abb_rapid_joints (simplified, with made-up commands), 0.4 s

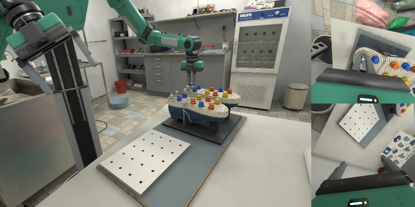R joints 24 5 -36 116 24 -102 60, 517 11 365, 31 36 -88, 14 90 42, 110. L joints -40 40 31 106 50 -83 -71, 246 599 174, 0 -2 -100, 86 52 -1, 16. Torso joints 901. Base. Camera 952 9 439, -82 42 -38, 48 88 -7
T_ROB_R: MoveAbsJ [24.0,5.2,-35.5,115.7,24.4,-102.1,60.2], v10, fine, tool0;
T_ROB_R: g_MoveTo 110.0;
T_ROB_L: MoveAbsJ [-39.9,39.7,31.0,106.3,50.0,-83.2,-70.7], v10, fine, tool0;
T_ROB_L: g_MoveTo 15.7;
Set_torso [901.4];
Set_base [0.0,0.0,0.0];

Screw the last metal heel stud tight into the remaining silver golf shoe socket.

T_ROB_R: MoveAbsJ [24.1,5.0,-35.6,115.5,24.4,-102.2,60.3], v10, fine, tool0;
T_ROB_L: MoveAbsJ [-48.0,50.4,26.4,106.0,56.5,-72.7,-113.5], v150, fine, tool0;
T_ROB_L: g_MoveTo 0.1;
Set_base [0.0,0.1,0.0];
